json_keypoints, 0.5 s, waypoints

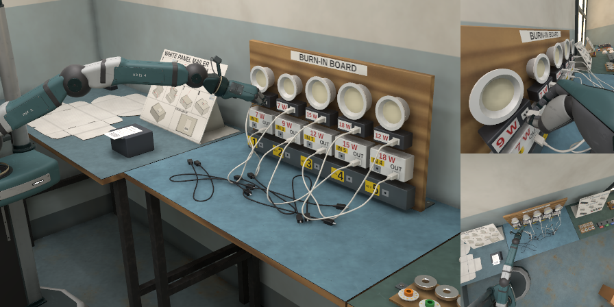R 538 716 207, -10 78 -62, 99 14 2, 2, tips 17 36 124, 15 60 126, 7 45 63. Base. Camera 1834 -666 802, -67 64 -38, 70 71 -5
{"arm": {"points": [550.3, 622.6, 281.6, 527.6, 714.7, 207.3, 549.1, 717.7, 207.7], "thumb": [16.5, 36.2, 123.8], "index": [15.5, 60.4, 125.6], "middle": [6.8, 45.4, 62.6]}, "base": [0.0, 0.0, 0.000]}

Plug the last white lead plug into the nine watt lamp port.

{"arm": {"points": [538.5, 631.1, 280.7, 516.1, 723.1, 206.2, 535.9, 726.0, 206.6], "thumb": [18.8, 64.3, 111.2], "index": [21.5, 29.5, 110.5], "middle": [6.7, 45.4, 62.6]}}
